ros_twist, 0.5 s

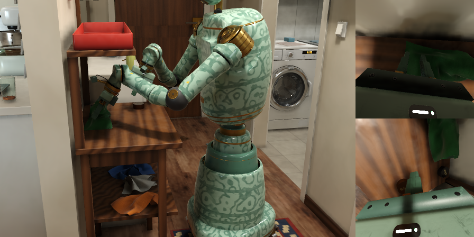R 460 -126 877, 44 1 -90, 90 0 44, 0. L 639 68 837, 55 0 -83, -15 -98 -9, 28. Base. Camera 572 1622 1324, -17 -93 -31, -98 18 0

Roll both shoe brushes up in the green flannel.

right_twist: {linear: {x: 0.000, y: 0.000, z: 0.000}, angular: {x: 0.00, y: 0.00, z: 0.00}}
right_gripper: {position: 0.000}
left_twist: {linear: {x: 0.083, y: -0.004, z: -0.061}, angular: {x: -0.18, y: -0.06, z: 0.26}}
left_gripper: {position: 0.028}
cmd_vel: {linear: {x: 0.000, y: 0.000}, angular: {z: 0.000}}
